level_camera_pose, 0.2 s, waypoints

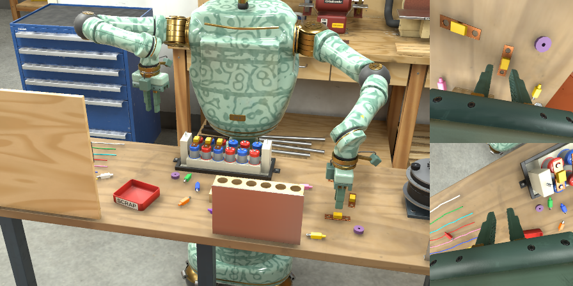R -213 729 1559, 1 100 0, 91 -1 -42, 21. L 341 860 1208, -1 100 1, -17 1 -99, 30. Base. Camera 917, -1 49 87, 100 1 0
R447682640501600500591499458021 L585715552499600501483501401030 B500500500

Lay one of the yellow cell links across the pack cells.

R438685642500600501589500455021 L585716550499600500483500401030
